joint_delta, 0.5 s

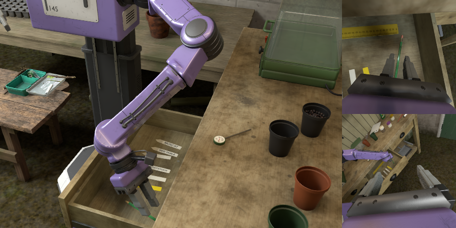R joints 140 58 55 133 100 31 19, 440 -38 419, 39 72 -58, 75 -61 -26, 94. L joints 78 54 64 91 23 88 103, 514 414 41, 17 53 -83, 95 -30 0, 26. Torso joints 734. Camera 1062 655 776, -77 -26 -59, -33 95 1

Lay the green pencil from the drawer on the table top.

L470484501466501466519500
